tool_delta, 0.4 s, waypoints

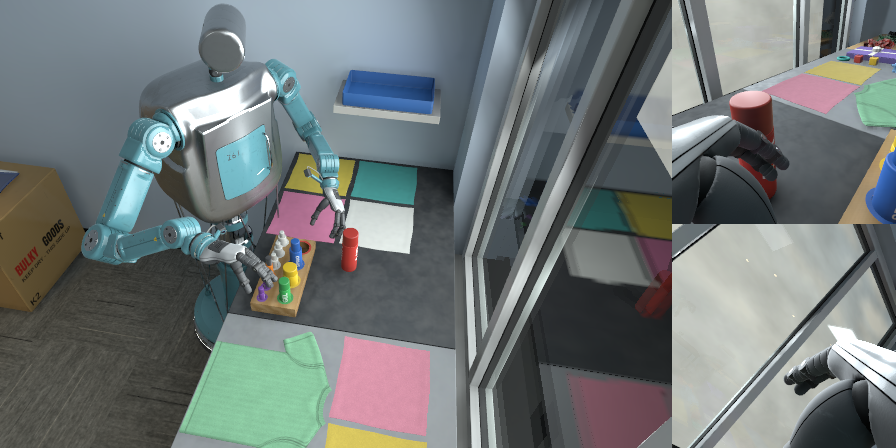R -154 810 676, 62 67 -42, 55 -74 -37, 96, tips 15 -12 123, 21 106 124, 4 106 125. L -21 1081 1148, -42 77 -48, -74 0 67, 75, tips 15 -2 125, 21 -92 125, 4 -92 125. Base. Camera 1193, 1 68 73, 100 -2 0

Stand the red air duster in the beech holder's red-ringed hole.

R500500500500500500500t500500500i500500500 L444445454523501472500t500500500i500500500m500500500
